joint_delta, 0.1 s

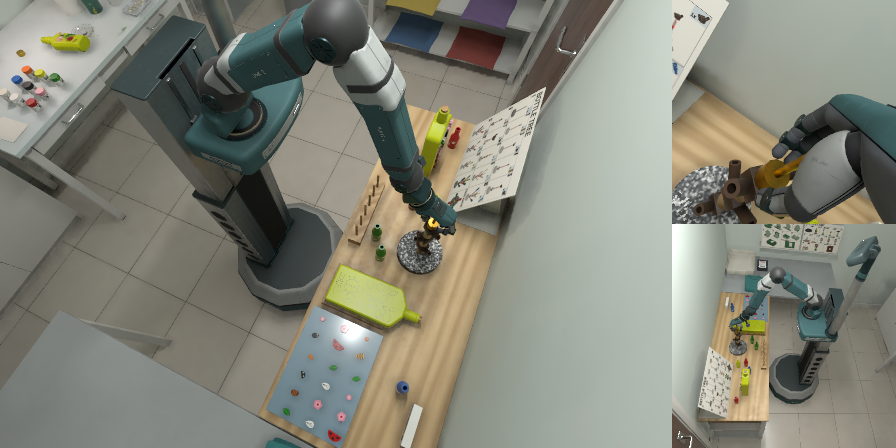R joints -1 47 114 -14 8, 587 28 258, -7 8 -99, 99 -9 -8, 33, tips 15 22 125, 21 70 125, 4 71 125. Torso joints 858. Base. Camera 550 -421 1163, -21 35 -91, 91 41 -6

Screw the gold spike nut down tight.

R485500495502293499t501501500i500500500m500500500 B500500500
